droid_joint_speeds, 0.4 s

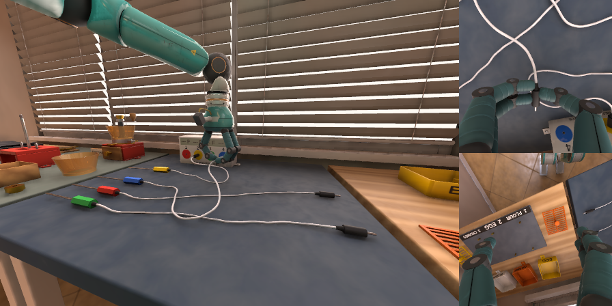R joints 140 81 -87 109 119 -97 -32, 444 -222 259, 0 0 -100, 0 100 0, 126, tips 0 -75 146, 12 74 147, -12 74 147. L joints 129 87 -113 109 -76 69 135, 479 322 57, -1 0 -100, -5 100 0, 5, tips 0 13 128, 12 -8 130, -12 -11 131. Torso joints 391. Base. Head 37 12. Camera 171 56 170, 79 58 -21, 60 -80 0

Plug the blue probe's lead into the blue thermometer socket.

[0.00, 0.00, 0.00, 0.00, 0.00, 0.00, 0.00, 0.00, 0.000, 0.000, 0.000, 0.000, 0.000, 0.000, 0.000, 0.000, 0.000, -0.20, -0.15, 0.00, -0.63, 0.13, -0.04, 0.04, 1.00, 0.000, 0.000, 0.000, 0.000, 0.000, 0.000, 0.000, 0.000, 0.000, 0.000, 0.000, 0.000, 0.000, 0.00, 0.00]
